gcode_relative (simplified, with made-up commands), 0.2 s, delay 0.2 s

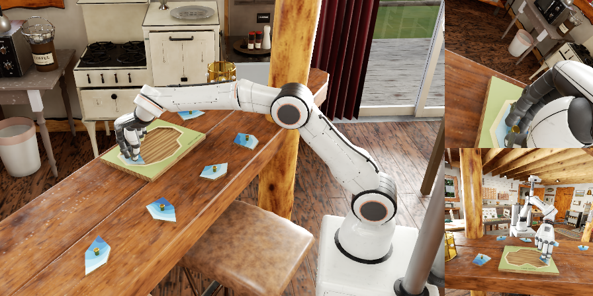R 846 -113 44, 1 -3 -100, 81 -58 3, 7, tips 21 51 176, 33 79 178, 9 80 179, -14 61 79, -31 59 72. Base. Camera 248 1023 895, 20 -81 -55, -97 -23 0

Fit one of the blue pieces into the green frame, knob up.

G91 G1 X-5.4 Y-21.7 Z33.2 A0.0 B0.0 C-0.4 S20.5
M100 (thumb) -0.1 -2.1 0.0
M100 (index) -0.1 2.9 0.0
M100 (middle) 0.0 3.0 -0.6
M100 (ring) 0.1 -1.8 4.4
M100 (little) 0.1 -1.6 4.1
